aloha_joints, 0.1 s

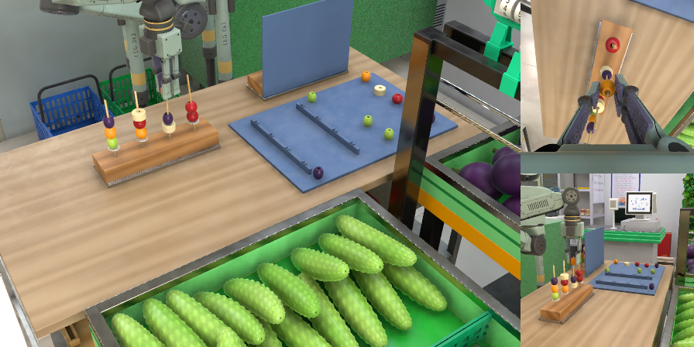R joints 76 111 -66 109 -62 105 -80, 619 -110 190, 0 -1 -100, 85 52 0, 24. Torso joints 589. Base. Camera 1928 -241 934, -76 21 -61, 27 96 -1
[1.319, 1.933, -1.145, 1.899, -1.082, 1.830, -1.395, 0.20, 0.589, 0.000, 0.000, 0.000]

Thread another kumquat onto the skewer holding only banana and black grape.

[1.336, 1.893, -1.175, 1.952, -1.118, 1.796, -1.384, 0.18, 0.589, 0.000, 0.000, 0.000]
